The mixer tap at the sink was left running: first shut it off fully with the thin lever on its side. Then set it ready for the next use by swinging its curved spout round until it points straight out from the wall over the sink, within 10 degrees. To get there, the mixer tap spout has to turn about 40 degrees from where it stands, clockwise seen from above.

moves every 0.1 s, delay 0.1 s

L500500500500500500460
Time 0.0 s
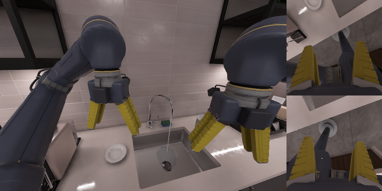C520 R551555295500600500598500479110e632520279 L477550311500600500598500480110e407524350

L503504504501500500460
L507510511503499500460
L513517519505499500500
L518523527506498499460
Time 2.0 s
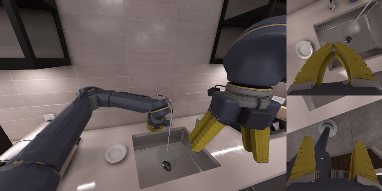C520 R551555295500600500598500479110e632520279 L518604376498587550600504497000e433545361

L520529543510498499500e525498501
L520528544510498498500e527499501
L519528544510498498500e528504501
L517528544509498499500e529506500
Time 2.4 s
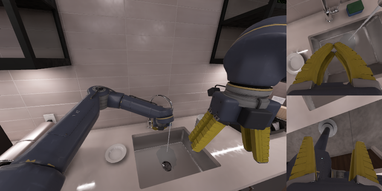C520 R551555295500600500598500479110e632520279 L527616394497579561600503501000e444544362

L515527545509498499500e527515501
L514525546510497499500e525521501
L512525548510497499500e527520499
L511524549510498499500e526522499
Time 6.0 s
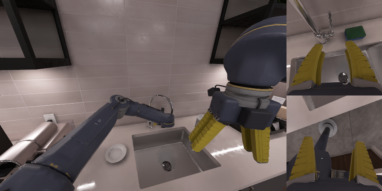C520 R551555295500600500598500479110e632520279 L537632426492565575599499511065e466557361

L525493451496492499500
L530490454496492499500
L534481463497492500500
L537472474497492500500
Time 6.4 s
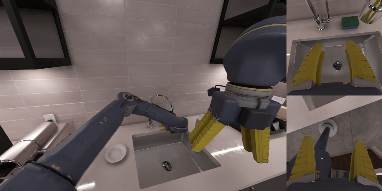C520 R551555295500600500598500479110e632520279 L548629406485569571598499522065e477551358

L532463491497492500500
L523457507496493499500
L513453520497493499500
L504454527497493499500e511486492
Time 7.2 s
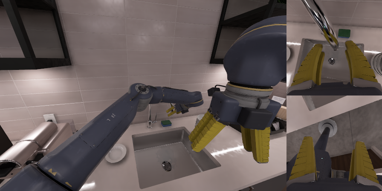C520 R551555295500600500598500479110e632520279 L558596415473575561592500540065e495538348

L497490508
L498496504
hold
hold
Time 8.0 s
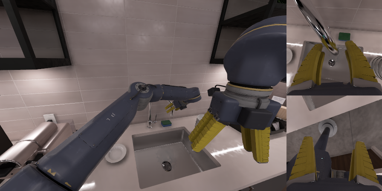C520 R551555295500600500598500479110e632520279 L557593419473574561591500541065e495537348

L496502497500501500461
L492500491500503500500
L486499484500506500500
L479499480500508500500
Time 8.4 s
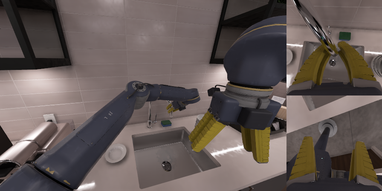C520 R551555295500600500598500479110e632520279 L555594417475574562593500538022e492536349

L473500477500510500500
L469500476500510500500e448486512
L466500478499510500500
L465500481499510500500
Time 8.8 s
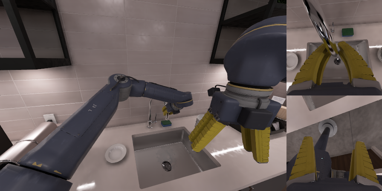C520 R551555295500600500598500479110e632520279 L543594407484574566597500524022e473529354

L467500485499510500500
L470500489499509500500
L476500493499506501500
L484500496500504501500
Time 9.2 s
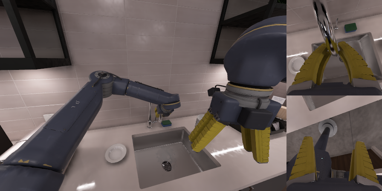C520 R551555295500600500598500479110e632520279 L530594401494574567600499509022e453526357

L492500498
hold
L499500500
hold
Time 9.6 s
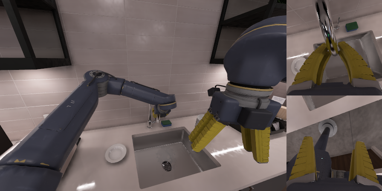C520 R551555295500600500598500479110e632520279 L527594401495574567600500507022e448525357

L499500500500500500540
L500499500500500500540
L500498498500500500540
L501495494500500500540
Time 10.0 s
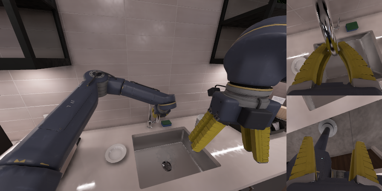C520 R551555295500600500598500479110e632520279 L527594401495574567600500507022e447525357

L501491488500500500540
L502486480500500500540
L502482475500500500540
L503479470500500500540
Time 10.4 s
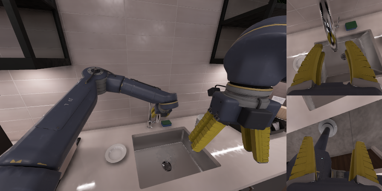C520 R551555295500600500598500479110e632520279 L528589394496574567600500507071e448522356

L503477468500500500532
L503479469e504482492
L502481473e504485493
L502486480
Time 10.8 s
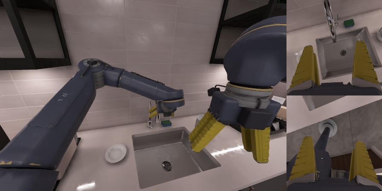C520 R551555295500600500598500479110e632520279 L529580381496574567600500507110e449513352

L501490486
L501495493
hold
L500501500
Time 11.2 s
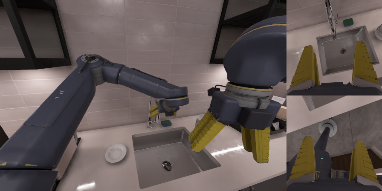C520 R551555295500600500598500479110e632520279 L529577376496574567600500507110e450509350

hold
hold
L500500500
hold
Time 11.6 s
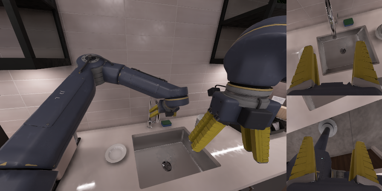C520 R551555295500600500598500479110e632520279 L529577376496574567600500507110e450509350

hold
hold
hold
hold
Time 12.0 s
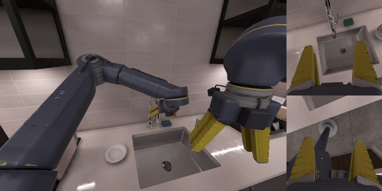C520 R551555295500600500598500479110e632520279 L529577376495574567600500507110e450509350

hold
hold
hold
hold
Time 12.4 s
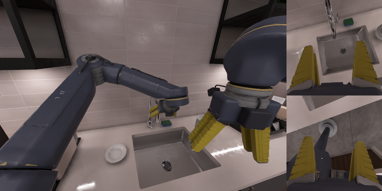C520 R551555295500600500598500479110e632520279 L529577376496574567600500507110e450509350

hold
hold
hold
hold
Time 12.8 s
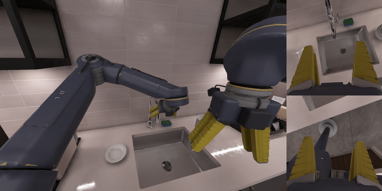C520 R551555295500600500598500479110e632520279 L529577376496574567600500507110e450509350

done
